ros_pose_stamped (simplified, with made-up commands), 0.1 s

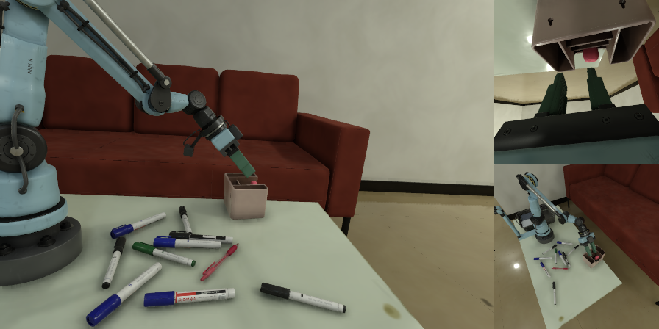R 406 210 127, 66 4 -75, -11 99 -4, 33. Camera 336 -458 320, 10 96 -26, 99 -8 7
pose: {position: {x: 0.4062, y: 0.2103, z: 0.1266}, orientation: {x: -0.058, y: 0.933, z: 0.001, w: 0.354}}
gripper: {position: 0.0330}

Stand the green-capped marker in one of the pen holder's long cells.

pose: {position: {x: 0.3843, y: 0.1481, z: 0.1338}, orientation: {x: -0.013, y: 0.962, z: -0.060, w: 0.265}}
gripper: {position: 0.0300}
